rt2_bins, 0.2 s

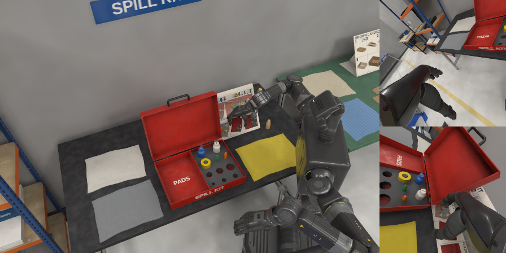R 375 -300 201, 0 -1 -100, 100 -7 0, 68, tips 15 5 125, 23 88 126, 7 88 126, -10 40 66, -22 39 60. L 268 396 337, 0 0 -100, -100 0 0, 96, tips 15 12 123, 21 -106 124, 4 -106 125, -13 -107 122, -28 -104 102. Base. Camera 341 983 1484, 17 -68 -71, -98 -19 -5

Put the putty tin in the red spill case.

0 111 103 134 129 126 135 76 128 128 128 128 128 128 128 128 128 128 128 128 128 128 128 128 128 128 128 128 128 0 128 128 128 128 128 128 128 128 128 128 128 128 128 128 128 128 128 128
